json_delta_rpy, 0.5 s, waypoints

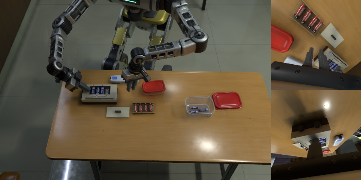R 536 -71 578, -22 61 -76, -94 -35 -1, 0. L 482 151 621, 15 -13 -98, 75 -63 20, 17. Base. Camera 1350 530 1755, -59 -24 -77, -36 93 -1

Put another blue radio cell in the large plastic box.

{"right": {"position": {"x": -0.2, "y": -1.7, "z": -10.9}, "rotation": {"roll": -0.9, "pitch": 0.0, "yaw": -0.2}}, "left": {"position": {"x": 16.2, "y": -123.0, "z": -22.2}, "rotation": {"roll": -3.2, "pitch": -3.7, "yaw": -24.6}}, "base": {"forward": -0.1, "left": 0.0, "turn_left": 0.0}}
